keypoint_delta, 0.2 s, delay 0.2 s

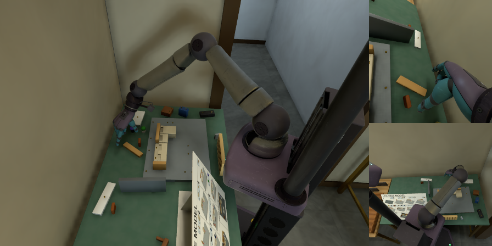R -235 804 758, 0 100 0, -63 0 -77, 71, tips 15 -12 123, 15 104 124, 6 44 75, -10 40 66, -21 39 60. Base. Camera 889, 3 68 73, 100 -4 0

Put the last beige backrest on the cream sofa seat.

R524507483460498497496498540t500520502i500479502m500500499l499500499
